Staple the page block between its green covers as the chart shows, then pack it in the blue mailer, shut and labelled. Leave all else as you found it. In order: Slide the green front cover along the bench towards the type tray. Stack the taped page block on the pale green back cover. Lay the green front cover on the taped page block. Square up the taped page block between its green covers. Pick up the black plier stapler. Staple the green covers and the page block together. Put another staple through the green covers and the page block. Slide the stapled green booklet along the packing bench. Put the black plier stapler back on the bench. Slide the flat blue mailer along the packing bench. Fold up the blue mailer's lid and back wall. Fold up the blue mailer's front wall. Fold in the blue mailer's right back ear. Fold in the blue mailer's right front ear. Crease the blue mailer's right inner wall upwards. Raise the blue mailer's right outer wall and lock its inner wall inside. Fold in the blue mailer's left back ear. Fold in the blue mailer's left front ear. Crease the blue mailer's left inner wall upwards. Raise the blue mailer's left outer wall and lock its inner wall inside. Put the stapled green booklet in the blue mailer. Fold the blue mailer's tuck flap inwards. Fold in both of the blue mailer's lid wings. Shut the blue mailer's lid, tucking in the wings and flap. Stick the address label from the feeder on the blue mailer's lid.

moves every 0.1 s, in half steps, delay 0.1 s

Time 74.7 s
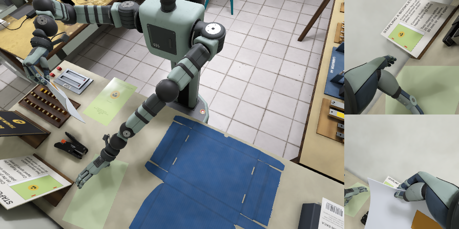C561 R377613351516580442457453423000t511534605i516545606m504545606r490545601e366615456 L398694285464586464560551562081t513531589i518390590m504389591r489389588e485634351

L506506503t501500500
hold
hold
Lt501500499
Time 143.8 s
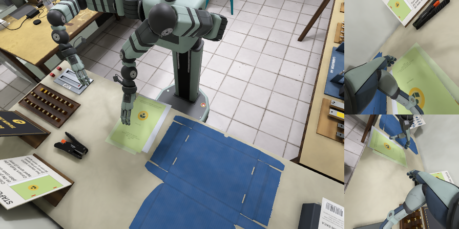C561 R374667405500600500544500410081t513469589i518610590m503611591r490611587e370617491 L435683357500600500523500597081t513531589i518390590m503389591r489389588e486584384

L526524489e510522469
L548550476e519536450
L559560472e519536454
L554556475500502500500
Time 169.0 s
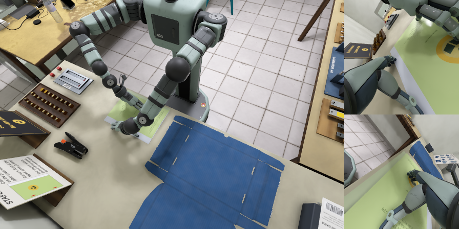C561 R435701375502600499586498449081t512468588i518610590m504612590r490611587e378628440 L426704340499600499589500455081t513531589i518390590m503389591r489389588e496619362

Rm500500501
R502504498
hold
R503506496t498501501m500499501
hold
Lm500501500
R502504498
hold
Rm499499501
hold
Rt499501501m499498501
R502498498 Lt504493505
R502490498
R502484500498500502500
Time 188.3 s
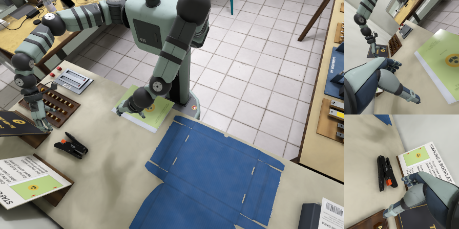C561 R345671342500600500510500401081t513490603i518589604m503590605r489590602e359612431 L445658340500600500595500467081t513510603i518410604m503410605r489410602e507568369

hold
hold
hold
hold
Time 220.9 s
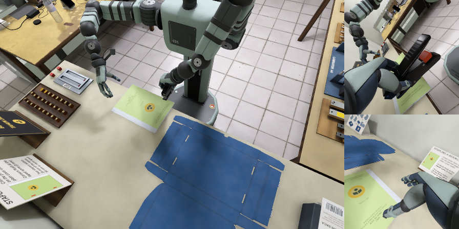C561 R417665381546588486478497403081t513490603i517588605m504590605r490590602e389626480 L484669382500600500588500452019t513477604i518445605m503445605r490446602e543566383

R509500493502470516500
R509500493500470516500
R509500493500470516500 L504496503
R509500493501470518500
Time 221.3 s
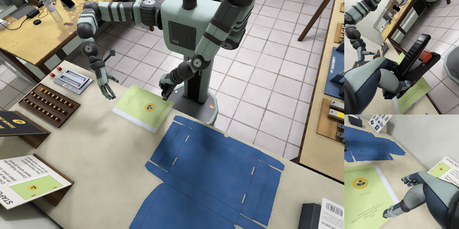C561 R417665380537593496501495400081t513490603i517588605m504590605r490590602e388624474 L484669381500600500588500452019t513477604i518445605m503445605r490446602e543566383

R509500493501470518500
R507502495500472516500
R509502495500472516500
R509500495501470518500
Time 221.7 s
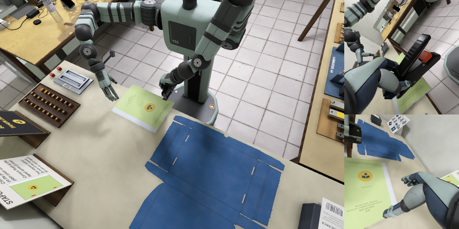C561 R418666378523597504525498403081t513490603i517588605m504590605r490590602e389621466 L484669381500600500588500452019t513477604i518445605m503445605r490446602e543566383

R511502493497472518500
R513510492491474519500
R513514492485476520500
R513516492483476520500e499512496
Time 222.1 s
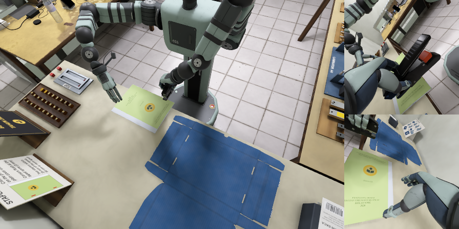C561 R420668376508600501545497410081t513490603i517588605m504590605r490590602e389619462 L484669381500600500588500452019t513477604i518445605m503445605r490446602e543566383

R515516494483478518500e498514498
R515516494483478518500e498512500
R513516492483476520500
R513518492483476520500
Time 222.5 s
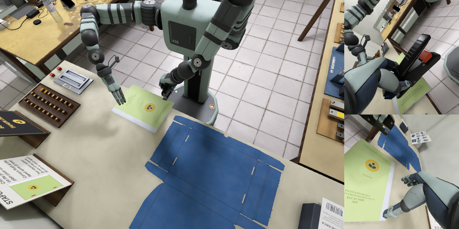C561 R422672374497599491558494419081t513490603i517588605m504590605r490590602e389621462 L484669382500600500588500452019t513477604i518445605m503445605r490446602e543566383

R513516492483476520500
R515516494483476518500
R515516492483476518500
R513518492483478520500
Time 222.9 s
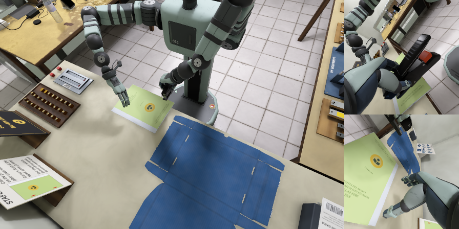C561 R424676372485596476572494431081t513490603i517588605m504590605r490590602e389623462 L484669381500600500588500452019t513477604i518445605m503445605r490446602e543566383

R513518494483478520500
R513518494483476520500
R511514495486480514500
R507506497493490507500
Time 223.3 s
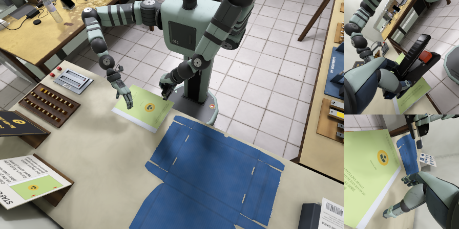C561 R426680369477589462583498445081t513490603i517588605m504590605r490590602e389625462 L484669381500600500588500452019t513477604i518445605m503445605r490446602e543566383

hold
hold
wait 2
Rt500497499i500505498m500502499
Rt500490496i500512494m500507496r500504498
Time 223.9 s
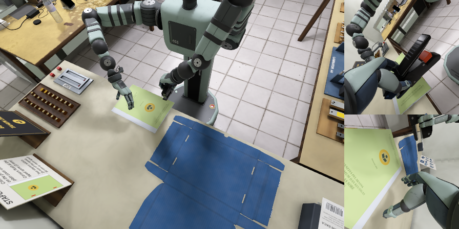C561 R426680369477588459585498447081t513490603i517588605m504590605r490590602e389626462 L484669381500600500588500452019t513477604i518445605m503445605r490446602e543566383

Rt500485491i500518489m500513492r500508495
Rt498484489i500517488m500514491r500516490
Rt499489491i500513490m500513490r500516489
Rt501495495i500508493m500509493
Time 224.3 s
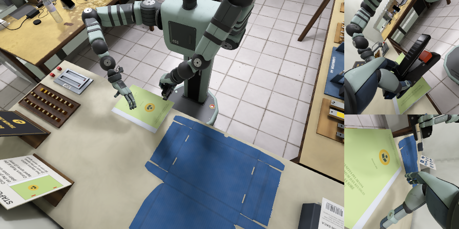C561 R426680369477588460585498447081t512473594i517606595m503603597r489602595e389626462 L484669381500600500588500452019t513477604i518445605m503445605r490446602e543566383

Rt501498497i500503496r500506495
hold
R505504497500500502500
R516532470493500505500t500499499
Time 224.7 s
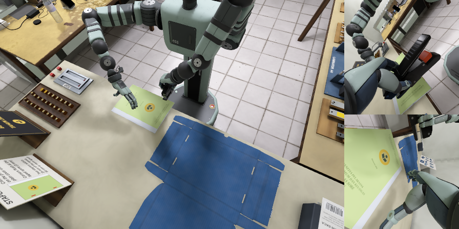C561 R426680369477588459585498447081t513469590i517610590m503610591r489611588e389626462 L484669382500600500588500452019t513477604i518445605m503445605r490446602e543566383

R528562441489500507500e510542443 Le498502498
R534576428487498508500
R532574432487498508500
R522558459489500507500
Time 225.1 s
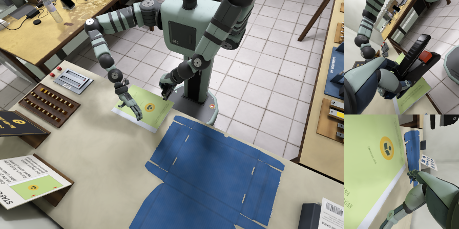C561 R431693356473584453585498448081t513469589i517610590m503610591r489611588e391632452 L484669381500600500588500452019t513477604i518445605m503445605r490446602e543566383

R510540487
R504520503
R502506502
hold
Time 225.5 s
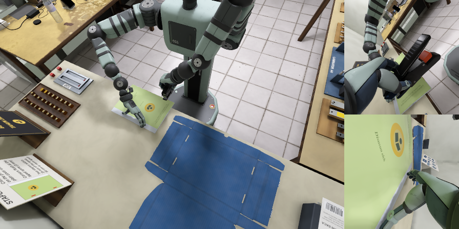C561 R433700353471582450585498447081t513469589i517610590m503610591r489611588e393638446 L484669382500600500588500452019t513477604i518445605m503445605r490446602e543566384

Ri501500500
hold
R502504502
R502510502
R502514502
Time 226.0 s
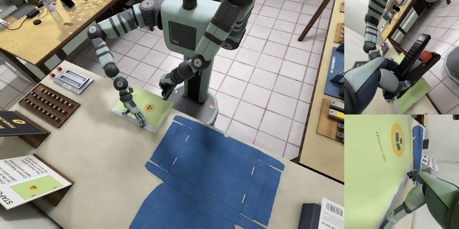C561 R433701352471581450585498448081t513469589i517610589m503610591r489611588e393638446 L484669381500600500588500452019t513477604i518445605m503445605r490446602e543566383

R500516502i502499501
Ri503499501
Ri504499502
Rt503500500i505499502
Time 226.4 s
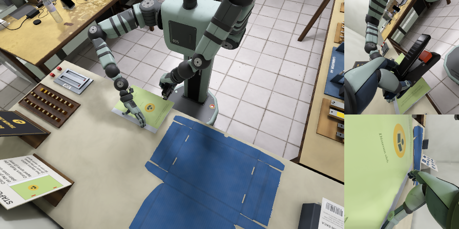C561 R433701353472581449585497448081t510469589i515611588m503610591r489611588e393639447 L484669382500600500588500452019t513477604i518445605m503445605r490446602e543566383

Rt504500500i506499502
L501502506500502500500
R500518502t505500501i506498502 L497520536504504499500
R500520502i507498502 L494542570506506499500
Rt505500501 L494552586506506499500
